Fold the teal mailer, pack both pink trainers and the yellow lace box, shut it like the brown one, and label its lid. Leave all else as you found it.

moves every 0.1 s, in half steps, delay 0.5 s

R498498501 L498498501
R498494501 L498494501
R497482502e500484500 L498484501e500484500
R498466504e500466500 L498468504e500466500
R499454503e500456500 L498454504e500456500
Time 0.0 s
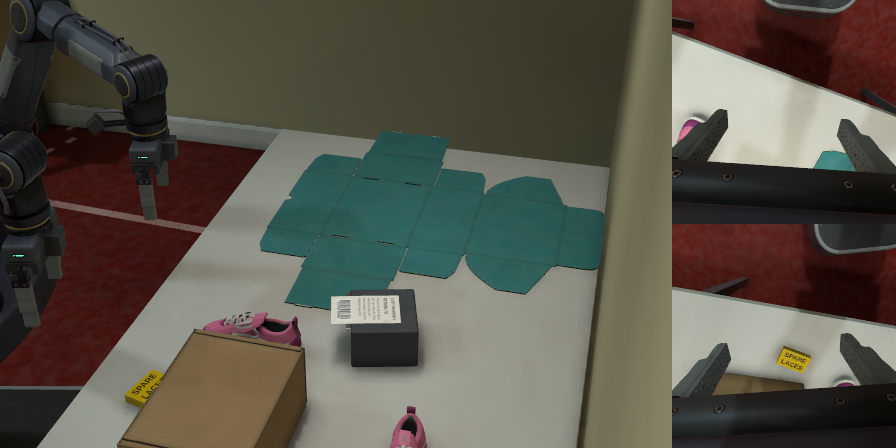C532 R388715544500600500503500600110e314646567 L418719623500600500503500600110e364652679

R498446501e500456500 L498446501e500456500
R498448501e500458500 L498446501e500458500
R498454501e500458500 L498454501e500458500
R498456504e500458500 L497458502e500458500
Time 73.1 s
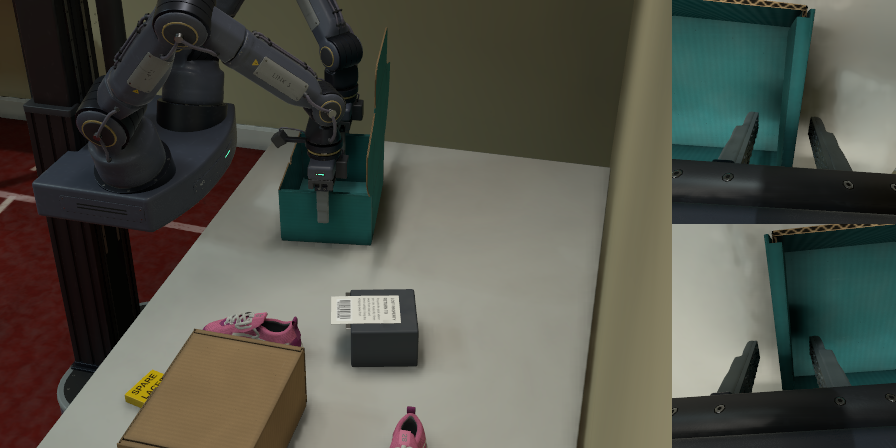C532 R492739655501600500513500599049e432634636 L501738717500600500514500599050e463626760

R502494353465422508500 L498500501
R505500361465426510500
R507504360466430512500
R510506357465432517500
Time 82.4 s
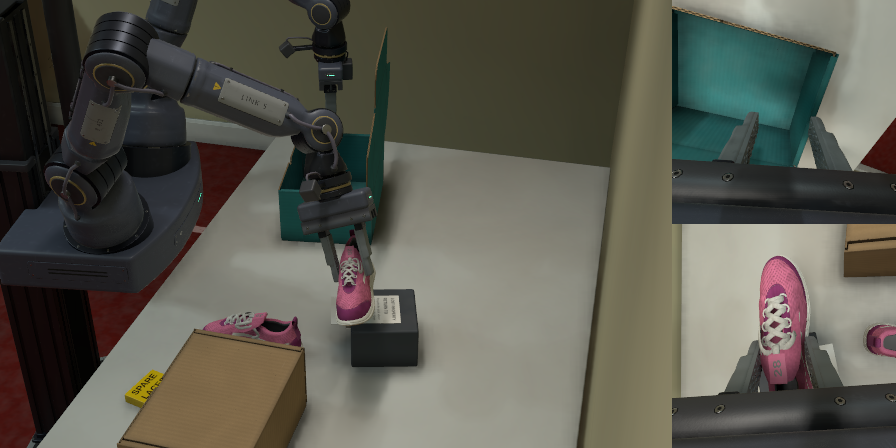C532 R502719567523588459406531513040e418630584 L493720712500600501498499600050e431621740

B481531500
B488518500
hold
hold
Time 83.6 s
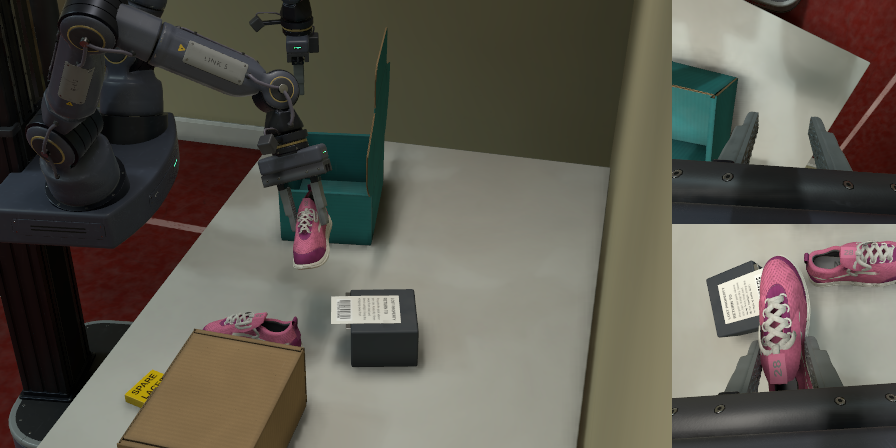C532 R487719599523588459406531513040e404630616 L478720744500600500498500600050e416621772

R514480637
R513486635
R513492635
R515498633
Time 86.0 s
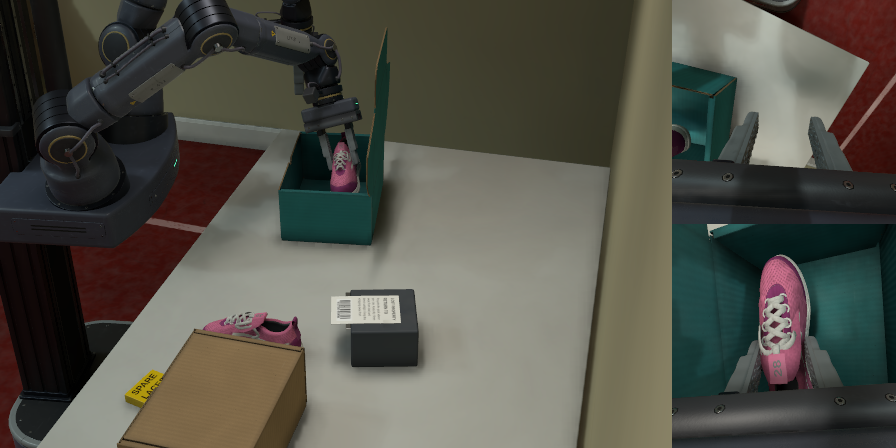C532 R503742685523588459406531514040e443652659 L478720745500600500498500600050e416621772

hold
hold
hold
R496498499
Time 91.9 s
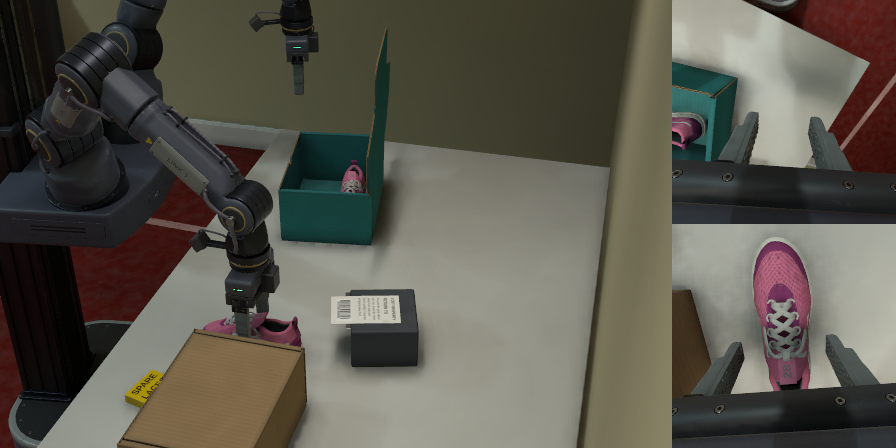C532 R462754572500600500526500597081e406647597 L478720744500600500498500600050e416621772

R498496502500500500460
R498498502500500500460
hold
R498498500500500500464
hold
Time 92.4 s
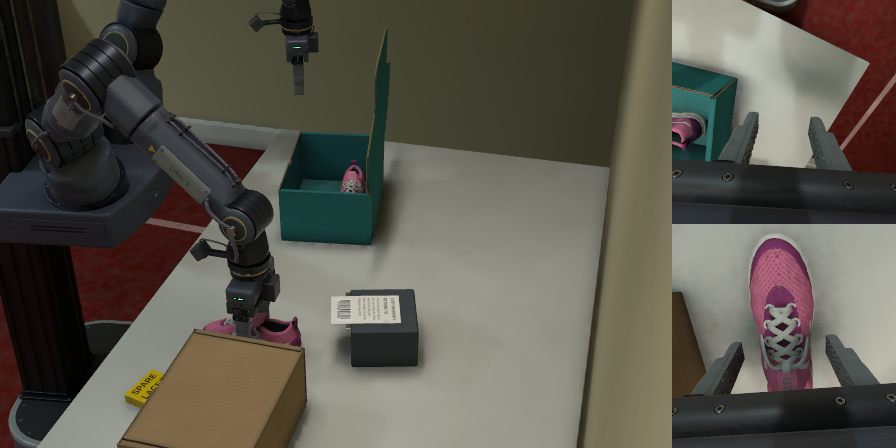C532 R462755572500600500526500597081e407648597 L478720744500600500498500600050e416621772

hold
hold
R498494502
R498474502
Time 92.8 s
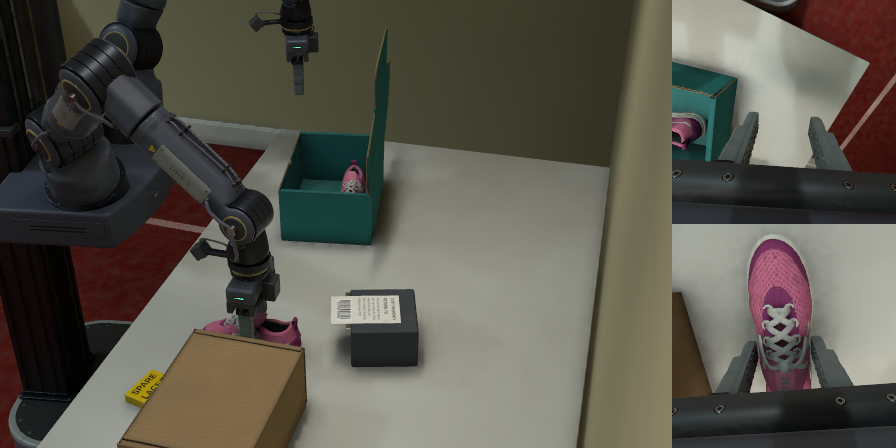C532 R462755572500600500526500597047e407648597 L478720744500600500498500600050e416621772

R501448504
R504414514500494498500
R506392533500486500500
R513404571500470500500
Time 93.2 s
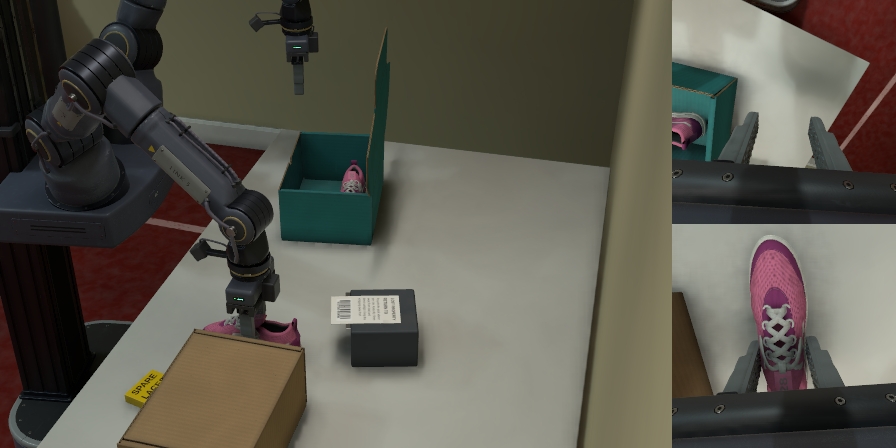C532 R462755572500600500526500597041e407648597 L478720744500600500498500600050e416621772

R522428606500456500500
R526442624500446500500
R524450624500446500500
R524456626500444500500
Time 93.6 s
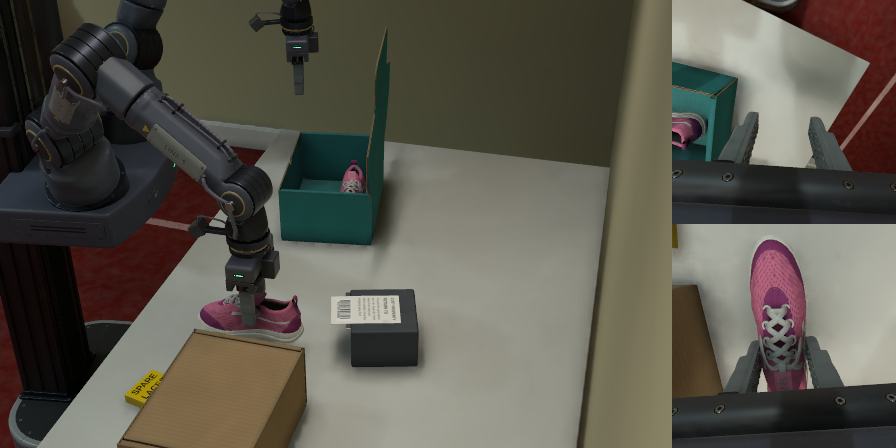C532 R463739575500600500521500598041e402640602 L478720744500600500498500600050e416621772

R525460630500444500500
R527466630500444500500
R527472632500444500500e530504516
R525482632500444500500
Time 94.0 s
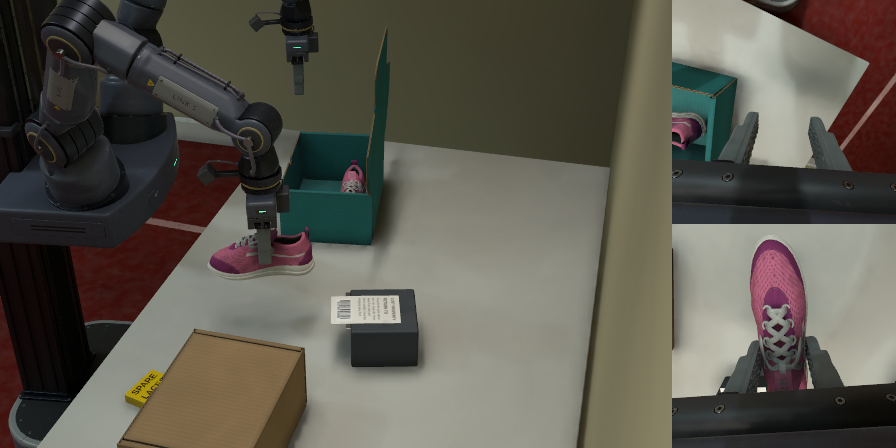C532 R469726599500600500484500599041e399632610 L478720744500600500498500600050e416621772

R526488636502444500500
R528494636502444500500
R527498634500444500500
R527506632500448500500
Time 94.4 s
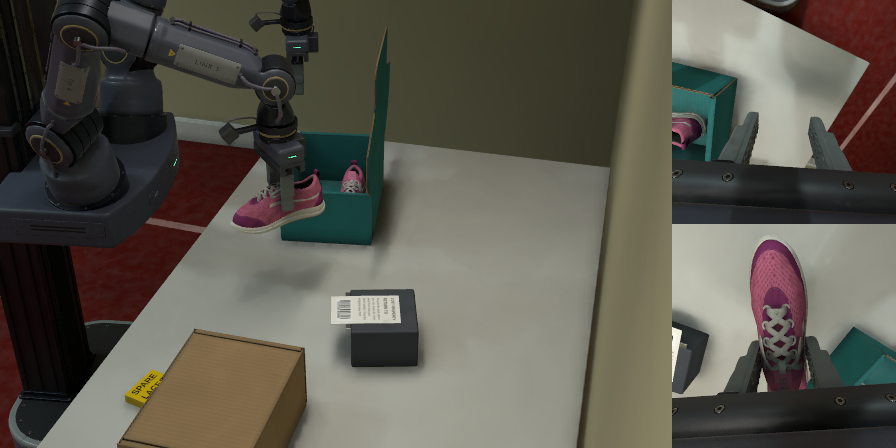C532 R475718627500600499445501584041e403630615 L478720745500600500498500600050e416621772

R527512632502448500500
R527518630502450500500
R526520624500454500500
R513512573500472498500
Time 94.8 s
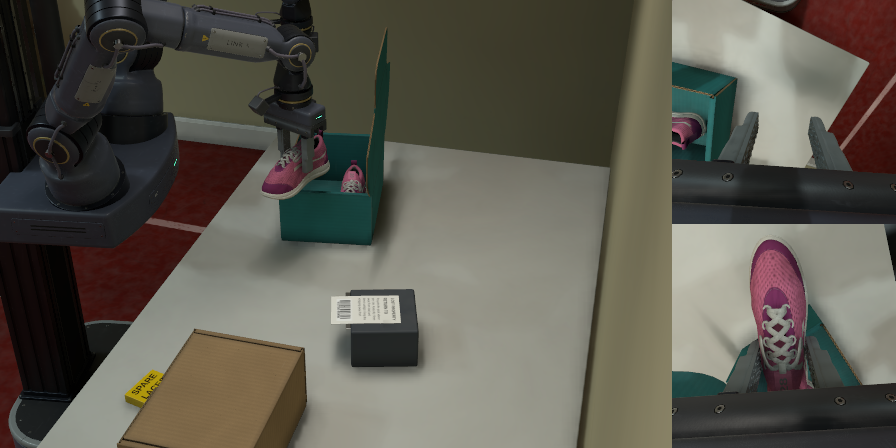C532 R481717656500600500415500553041e415634622 L478720745500600500498500600050e416621772

R504502528
hold
R498498496
hold
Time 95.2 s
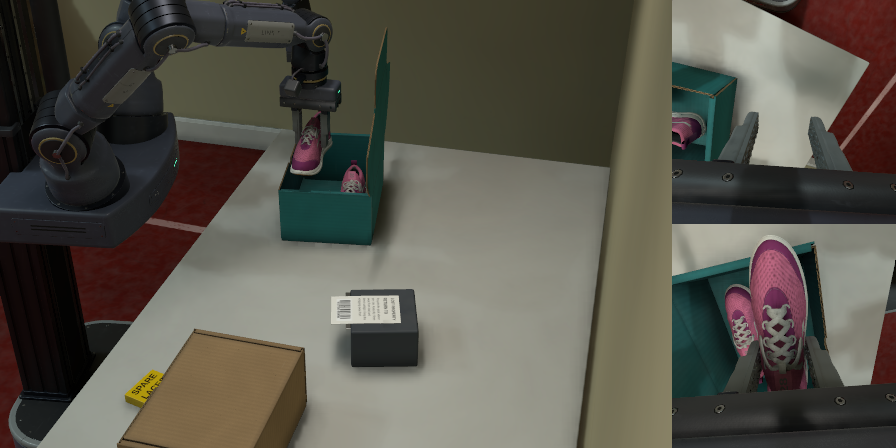C532 R487721684499600500402499519041e431641635 L478720745500600500498500600050e416621772

hold
R498498496
R497498494
Re505508493
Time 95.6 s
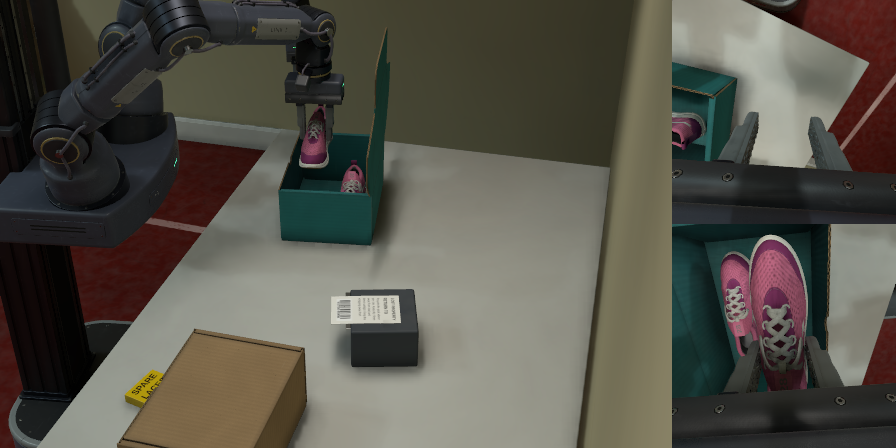C532 R488722688500600500401500514041e432642637 L478720745500600500498500600050e416621772

hold
hold
hold
R498536500
R498576500
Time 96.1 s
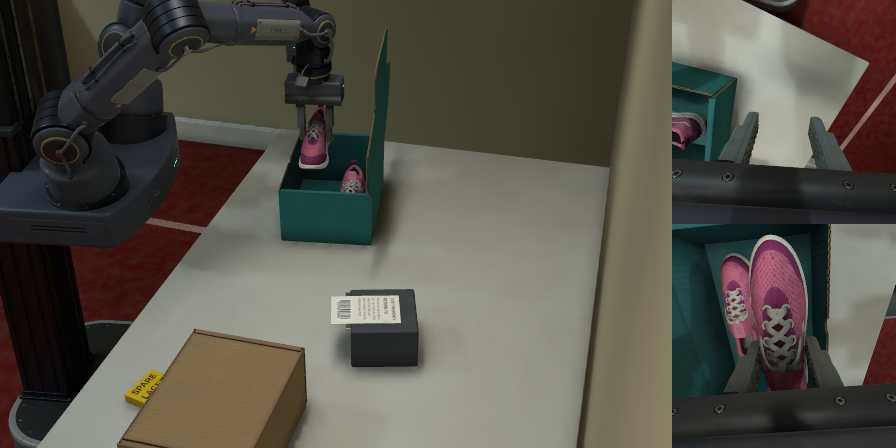C532 R488722687500600500401500514041e432642636 L478720745500600500498500600050e416621772

R498594498
R498588500
R496584501
R498578498
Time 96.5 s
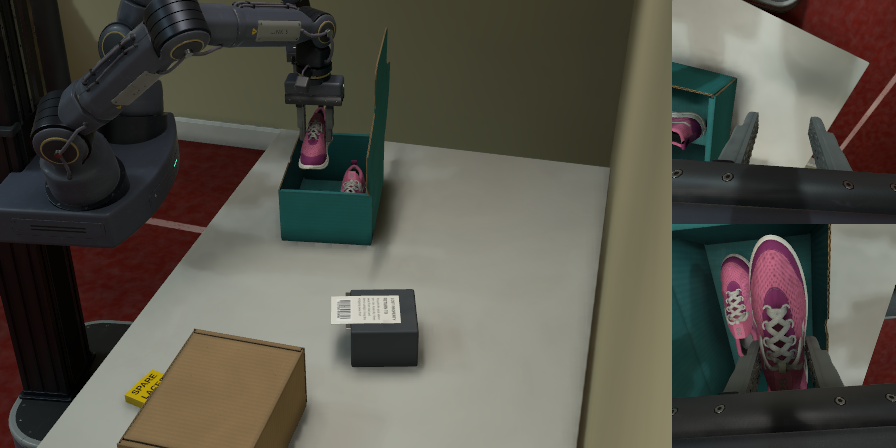C532 R488725687500600500401500514041e433643636 L478720745500600500498500600050e416621772

R498560498
R498540500
R498520500
hold
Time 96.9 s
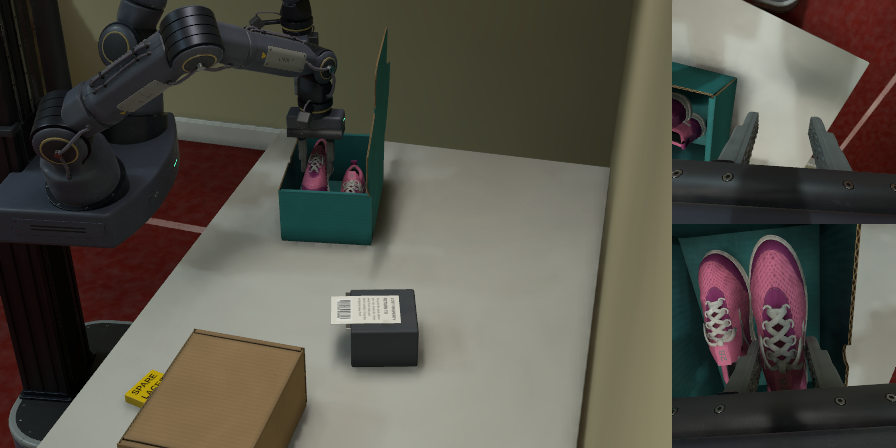C532 R488745687500600500401500514041e439650637 L478720745500600500498500600050e416621772

hold
R498500500500500500521
hold
hold
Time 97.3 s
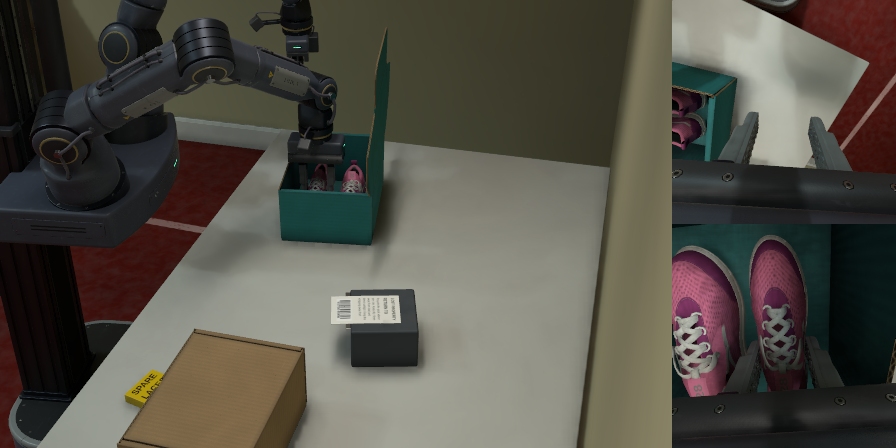C532 R488755687500600500401500514041e442655638 L478720745500600500498500600050e416621772

hold
hold
hold
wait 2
R500482498
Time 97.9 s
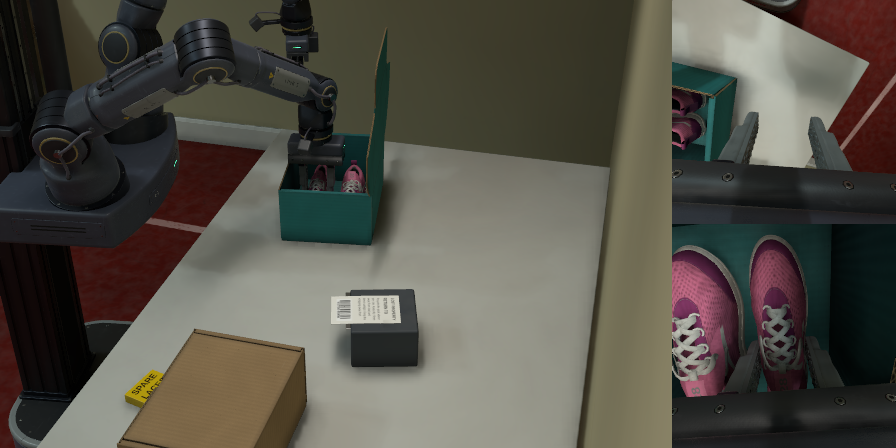C532 R488755687500600500401500514054e443655638 L478720745500600500498500600050e416621772

R500456498
R498422500
R498388500e468458488
R491386477500510500500
R476408437500528500500
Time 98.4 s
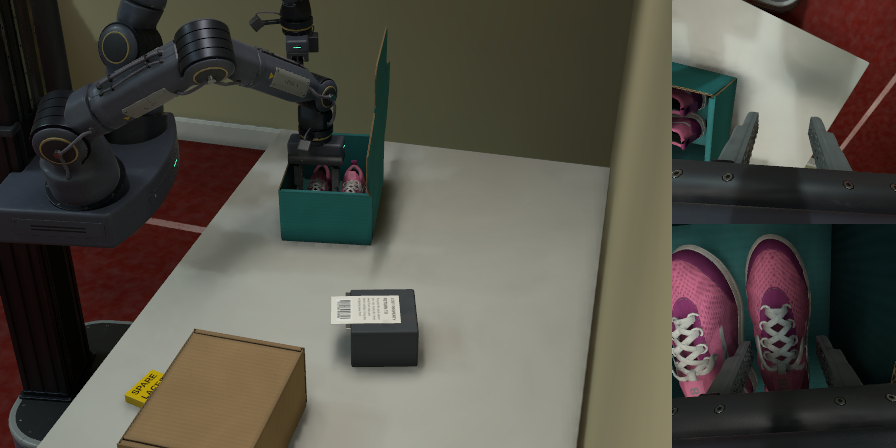C532 R488754687500600500401500514062e442654638 L478720745500600500498500600050e416621772

R463444402500542502500
R459470382500550502500
R455490371500556500500
R451502373500556500500
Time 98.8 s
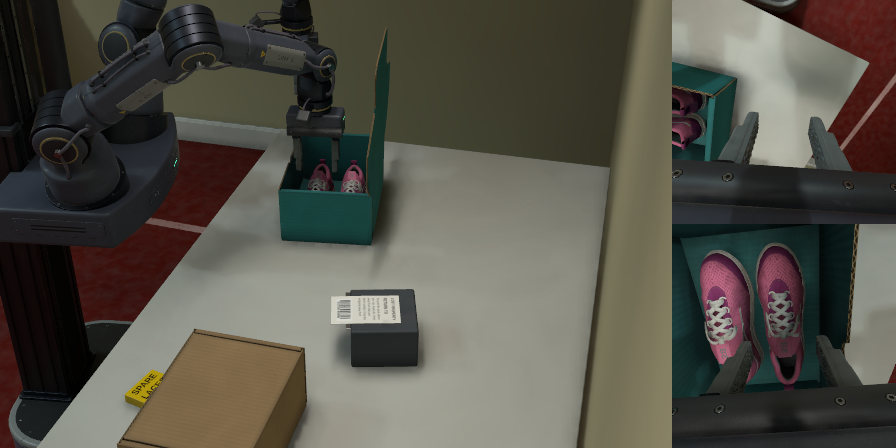C532 R487733685500600500401500517062e435645635 L478720745500600500498500600050e416621772

R451510371500554500500
R451518373500554500500
R452524377500552502500
R450526377498552502500e450494472
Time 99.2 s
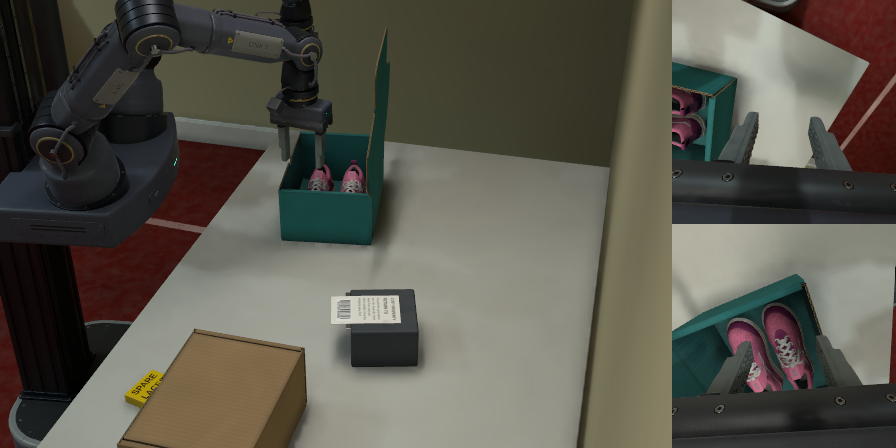C532 R479725662500600500414500551062e418635623 L478720745500600500498500600050e416621772

R448528380498550500500
R444530380500548500500
R444530382500546500500
R442532380498546500500
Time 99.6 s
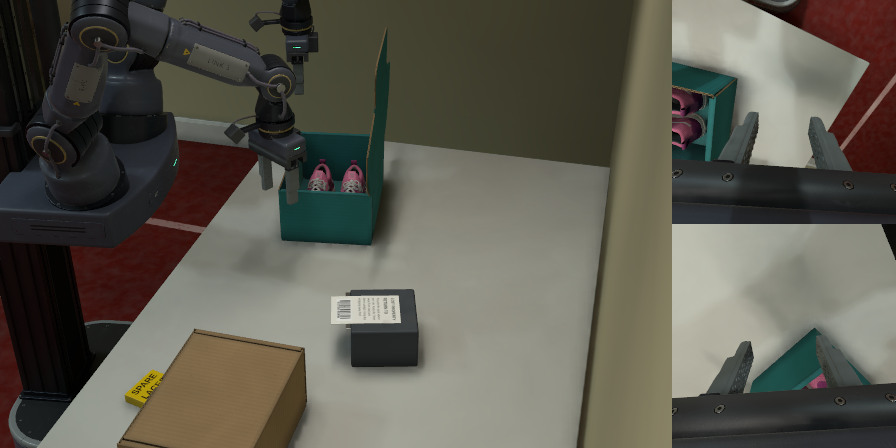C532 R469729634500600501441500581062e403630616 L478720745500600500498500600050e416621772

R441530383498546500500
R437528383500546500500
R434526381500544500500
R433524384498542500500
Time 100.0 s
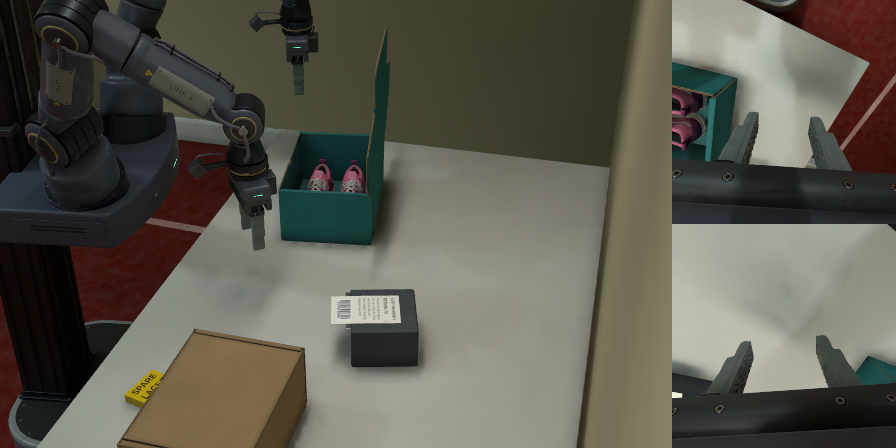C532 R457736608500600501475499597062e394630611 L478720744500600500498500600050e416621772

R433520388498540500500
R429516388500540500500
R427512386500540500500
R425508387498538500500e481530462
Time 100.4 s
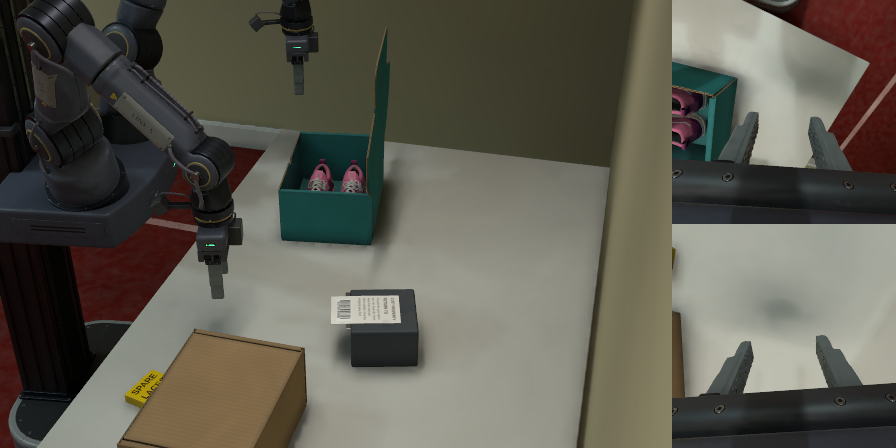C532 R444742582500600501508499600062e390632606 L478720744500600500498500600050e416621772

R441504415498530500500
R469500460
R493498493
hold
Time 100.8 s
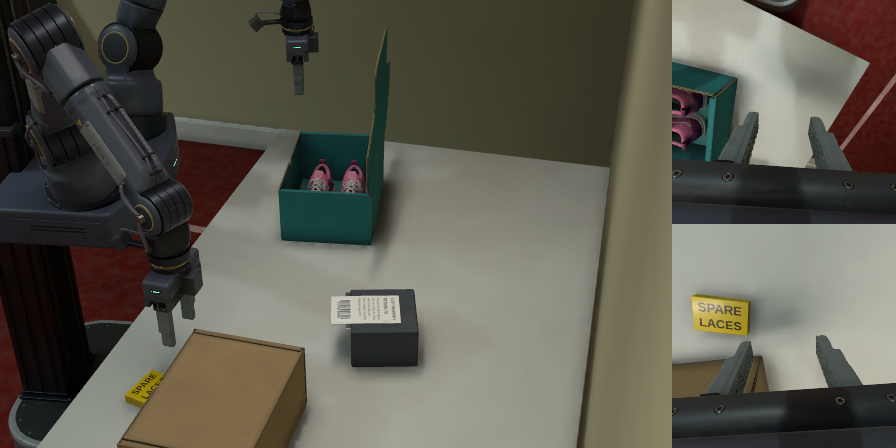C532 R429746557500600501538499592062e387637600 L478720744500600500498500600050e416621772

hold
hold
hold
R501496504
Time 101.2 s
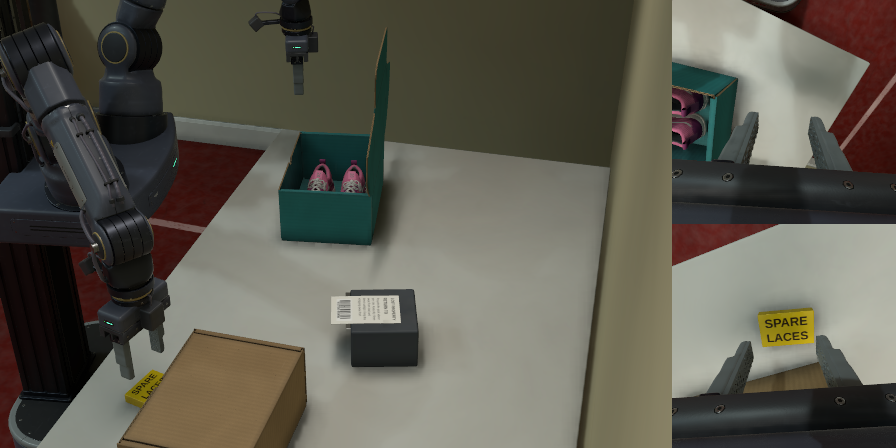C532 R421747545500600500550500587062e385640596 L478720744500600500498500600050e416621772

R501496506
hold
hold
hold
R498498502500500500521
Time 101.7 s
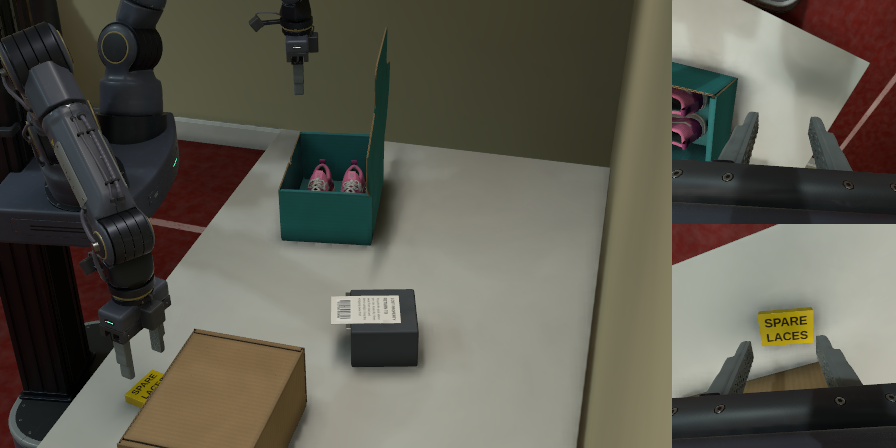C532 R421747546500600500550500587062e385640596 L478720744500600500498500600050e416621772

hold
hold
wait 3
R498512500
R498540500500502500500
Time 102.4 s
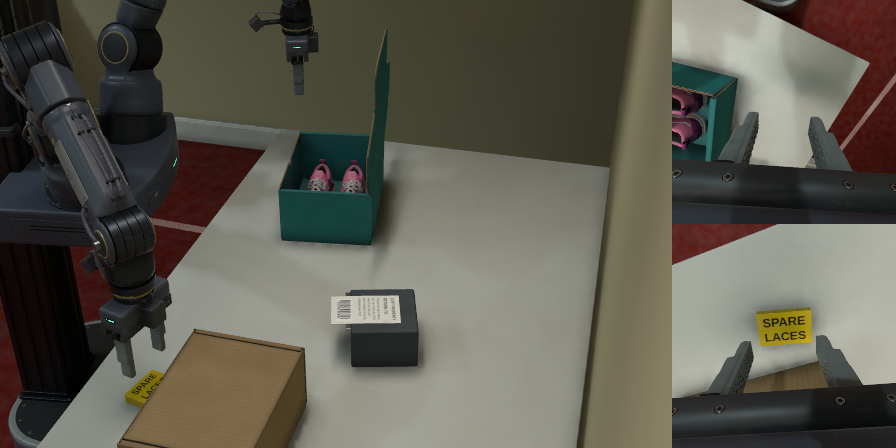C532 R421747546500600500550500587068e385640596 L478720744500600500498500600050e416621772

R500556502
R500556502
R498546502
R496536501
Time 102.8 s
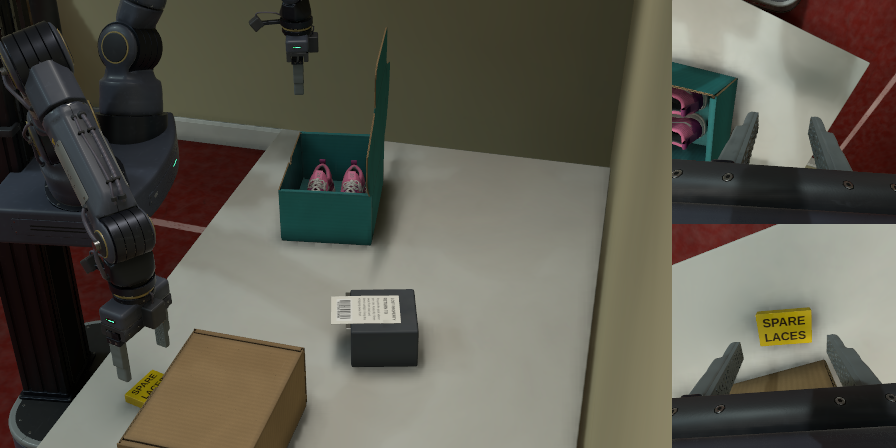C532 R421748546500600500550500587083e385640596 L478720744500600500498500600050e416621772

R498524502
hold
hold
hold
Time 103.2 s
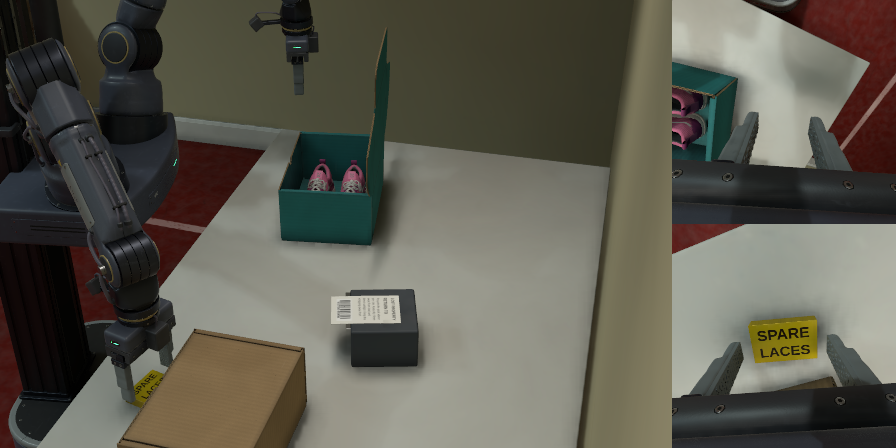C532 R421760546500600500551500586083e388646591 L478720744500600500498500600050e416621772

hold
R498498500500500500497
hold
hold
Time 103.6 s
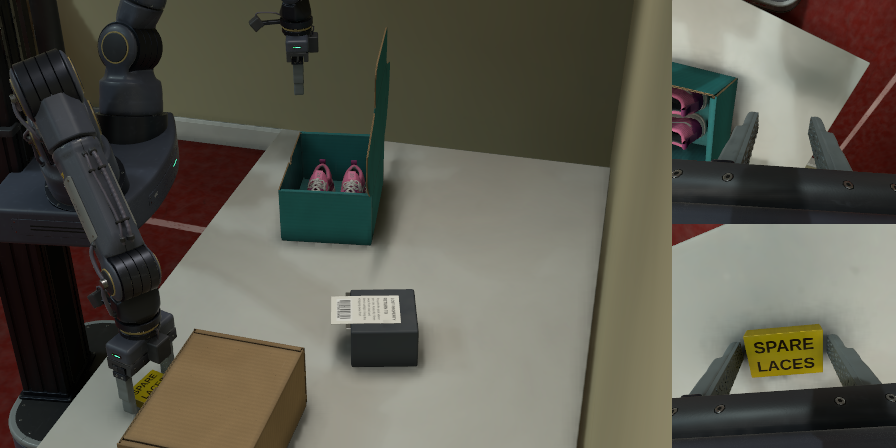C532 R421763546500600500551500586083e389648590 L478720744500600500498500600050e416621772

hold
hold
R500498502500500498497
hold
R498496502500500500497
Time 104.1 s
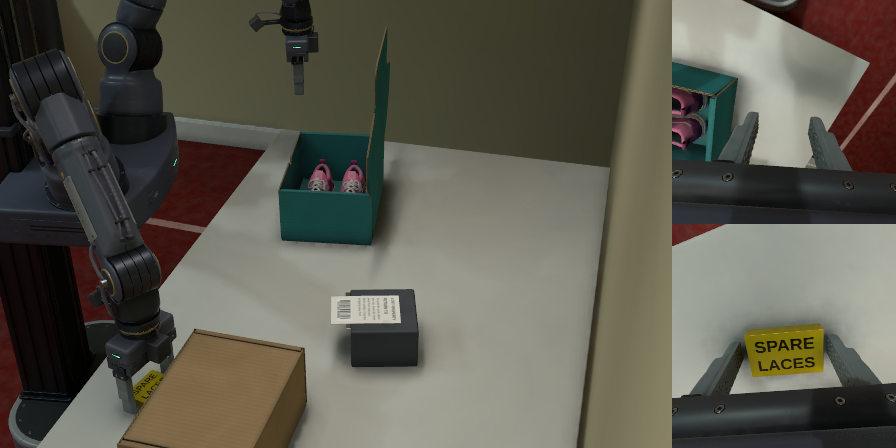C532 R421763546500600500551500586083e389648590 L478720744500600500498500600050e416621772

hold
R498498502498500500497
hold
R498498502500500500497
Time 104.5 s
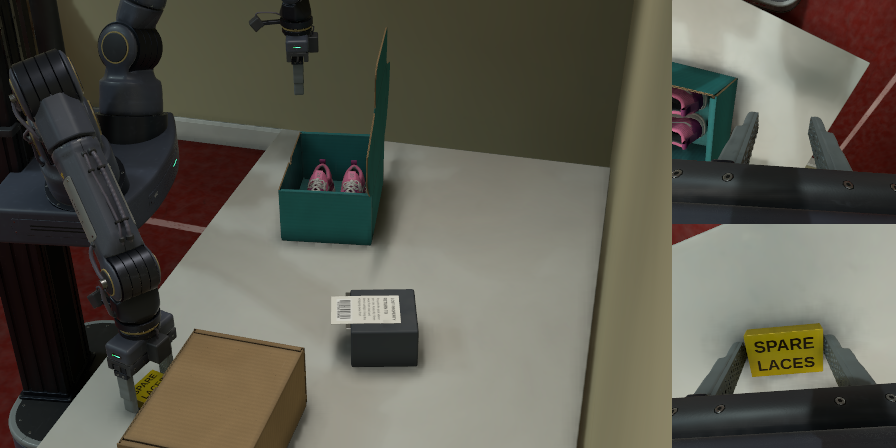C532 R421763546500600500551499586077e389648590 L478720744500600500498500600050e416621772

hold
R498498500500500500497
hold
hold
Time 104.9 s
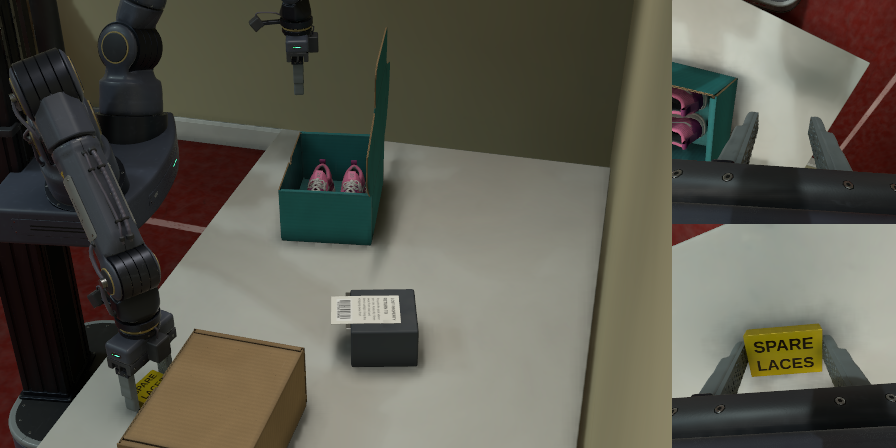C532 R421763546500600500551500586071e389648590 L478720744500600500498500600050e416621772

hold
R500498502
R500494502
R498476502
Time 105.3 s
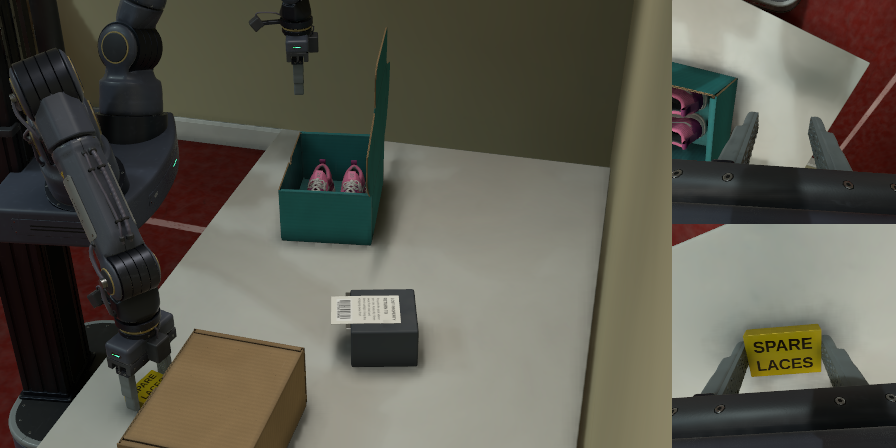C532 R421763546500600500551500586069e389648590 L478720744500600500498500600050e416621772

R499454504
R506422515500502500500
R518402532500504500500
R539424568500506500500
R557466600500510500500
R567482614500514500500
R565484613500514500500
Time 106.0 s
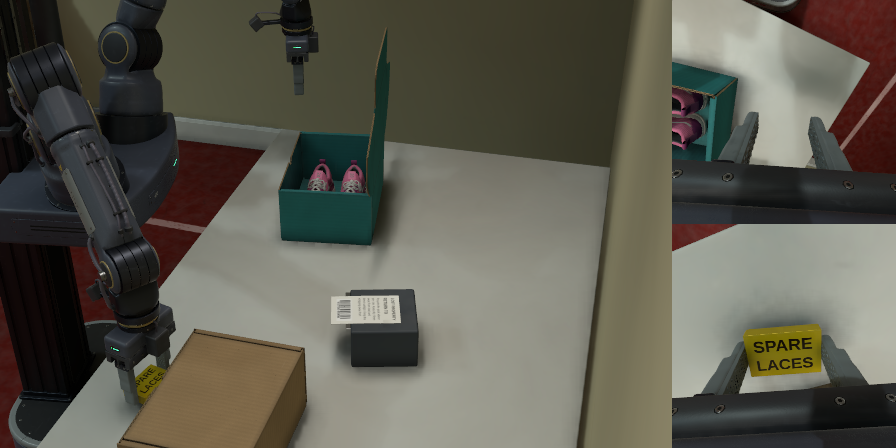C532 R421757546500600500551500586069e387642594 L478720744500600500498500600050e416621772

R567482614500516500500
R565480615502516500500
R567478616502518500500e519490526
R565476611500518500500e523494521
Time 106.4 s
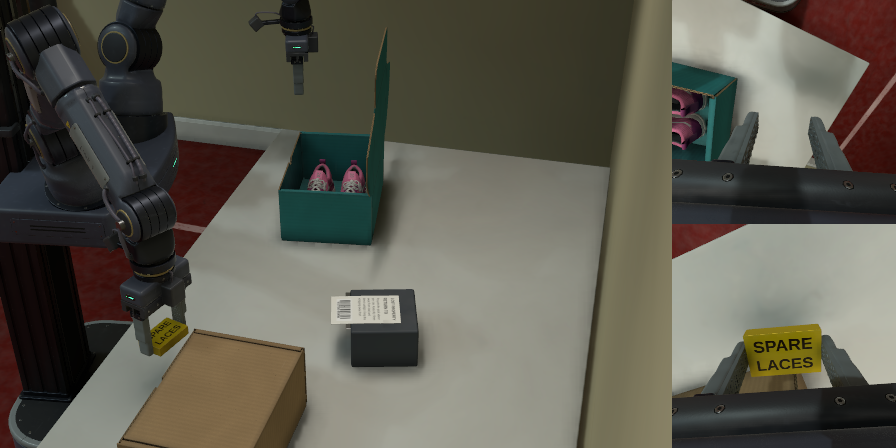C532 R432743562500600500556500583069e389633604 L478720744500600500498500600050e416621772

R565474611500520500500
R565472611502522500500
R565470611502524498500
R563466611500526500500
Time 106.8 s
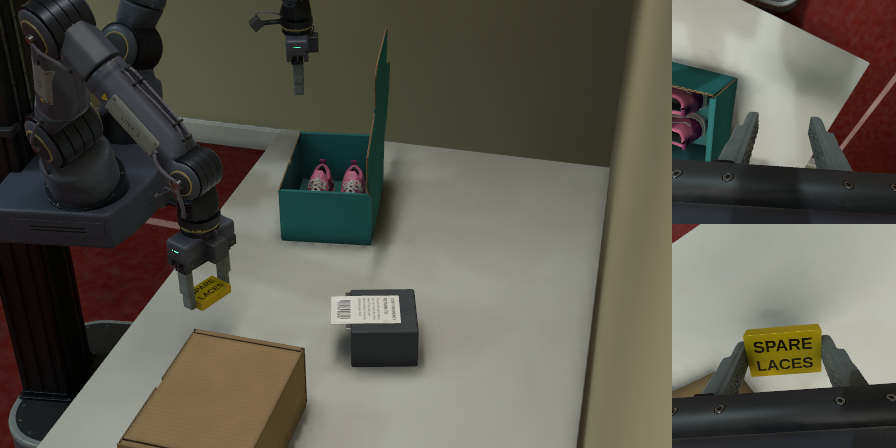C532 R446740587500600500565500576069e393629611 L478720744500600500498500600050e416621772

R561462611500530500500
R561462613500534500500
R557462612500538498500
R555462616500544498500
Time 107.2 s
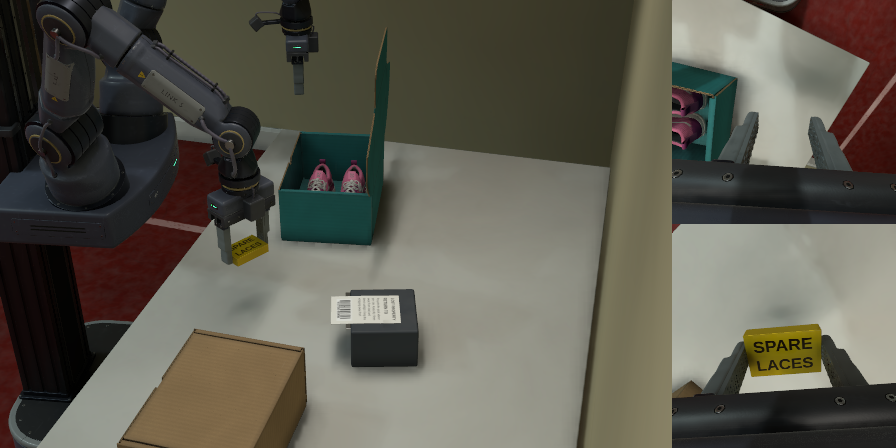C532 R461734611500600500576500565069e400628617 L478720744500600500498500600050e416621772

R549470617502548500500
R548480621502548500500
R544496623500546498500e557520563
R542512626500544498500
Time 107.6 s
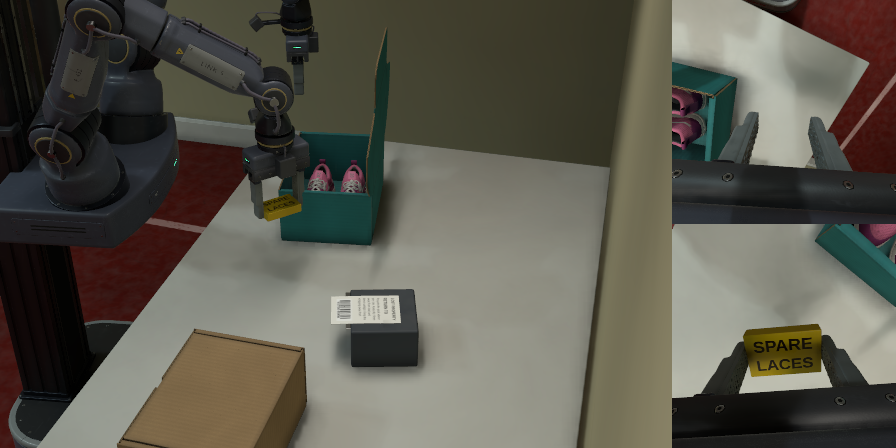C532 R475726635499600499589501545069e409628627 L478720744500600500498500600050e416621772

R540524620500538500500
R535528612500530500500
R521520570502518498500
R507506525
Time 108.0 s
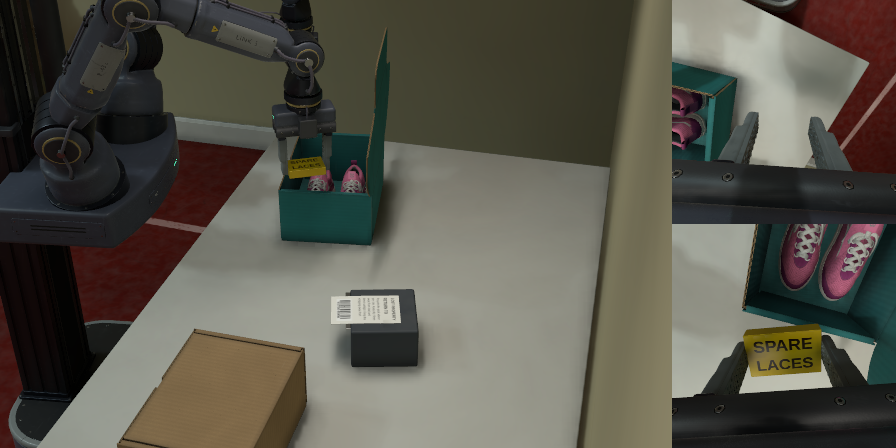C532 R486721661500600500599500512069e420630640 L478720745500600500498500600050e416621772

hold
hold
hold
hold
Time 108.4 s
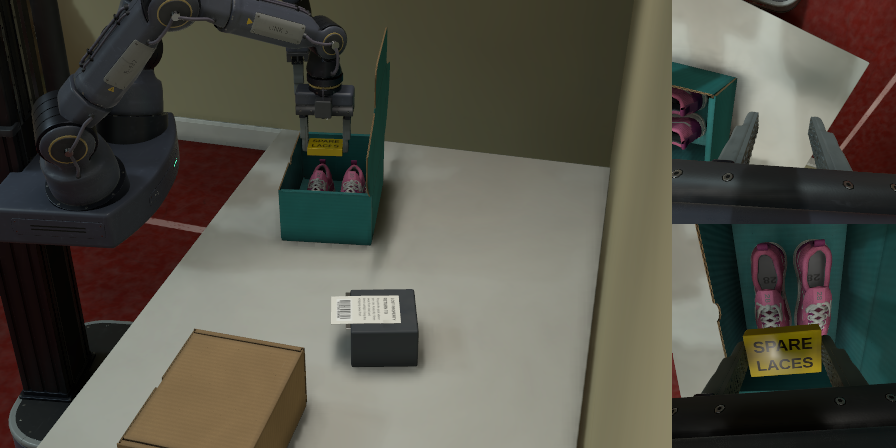C532 R494726686499600499599501487069e430637654 L478720745500600500498500600050e416621772

R498498496
R497500494
hold
hold
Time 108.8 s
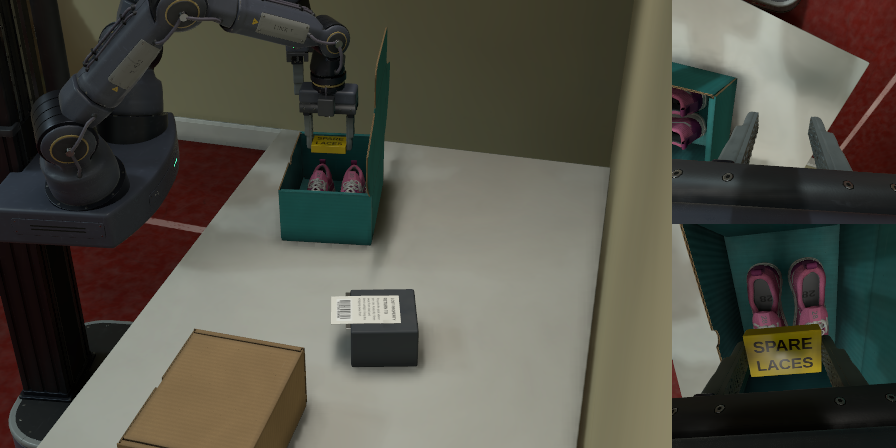C532 R495727687500600500599500486069e430637654 L478720745500600500498500600050e416621772

hold
R502528500
R506556499
R506566497
R506556497
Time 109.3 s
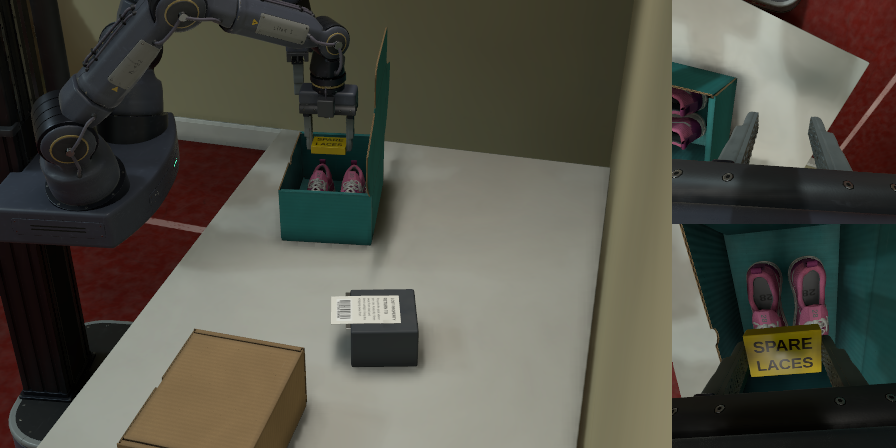C532 R495727686500600500599500486069e430636654 L478720745500600500498500600050e416621772

R502542498
R500530500
R498516500
hold
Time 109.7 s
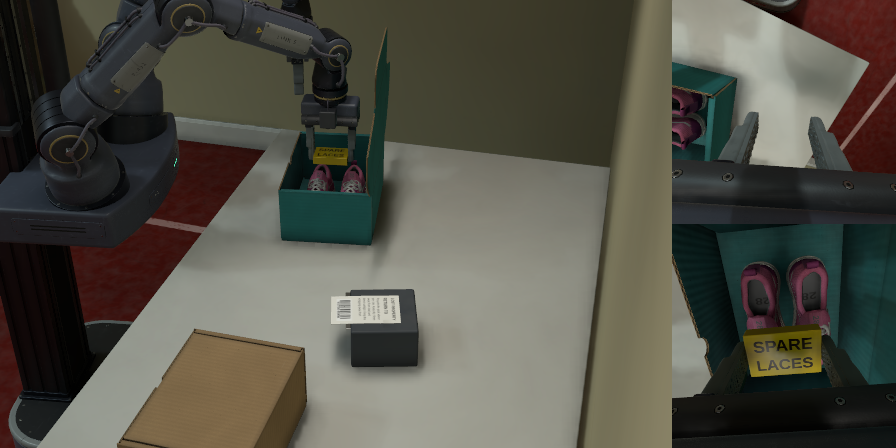C532 R496736686500600500599500486069e434640655 L478720745500600500498500600050e416621772

hold
hold
R498500500500500502520 L498498500500500500490
hold
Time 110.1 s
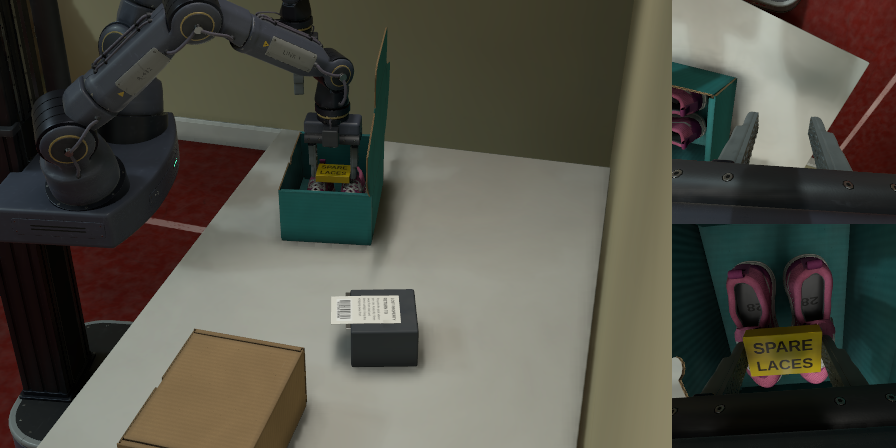C532 R497743686501600500599500486069e436643656 L478720745500600500498500600050e416621772

hold
hold
hold
R498498498
